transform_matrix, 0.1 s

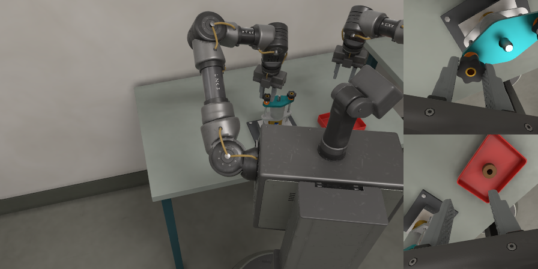R 600 -143 232, 0 0 -100, -30 -95 0, 46. L 494 143 206, 0 0 -100, -37 -93 0, 31. Base. Camera -578 223 1172, 66 11 -74, 12 -99 -4
right matrix: 0.953 -0.303 0.001 0.600 -0.303 -0.953 -0.001 -0.143 0.001 0.001 -1.000 0.232; gripper: 0.046
left matrix: 0.931 -0.366 0.001 0.494 -0.366 -0.931 0.003 0.143 0.000 -0.003 -1.000 0.206; gripper: 0.031
base: 0.000 0.000 0.000

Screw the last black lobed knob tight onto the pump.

left matrix: 0.879 -0.477 0.001 0.494 -0.477 -0.879 0.003 0.143 -0.001 -0.003 -1.000 0.199; gripper: 0.023
